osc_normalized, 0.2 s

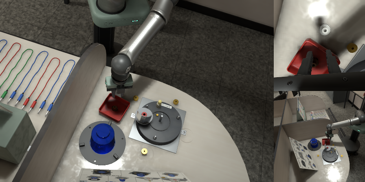R 598 -88 60, 1 0 -100, 3 100 0, 28. Base. Camera 1218 -300 1169, -47 23 -85, 25 96 12

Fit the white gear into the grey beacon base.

[-0.203, 0.096, -0.048, 0.000, 0.000, 0.000, 0.49, 0.000, 0.000, 0.000]
